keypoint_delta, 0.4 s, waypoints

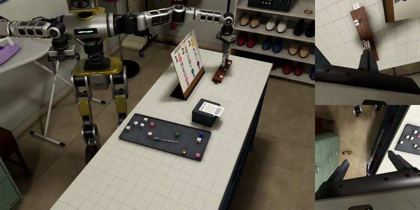R -451 781 1200, 0 100 0, 100 0 6, 110. L 376 961 1638, 0 100 0, -53 0 85, 3. Base. Camera 1113, -2 64 77, 100 4 0

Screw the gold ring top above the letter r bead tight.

R500500500 L500500500486500523513500477 B500500500
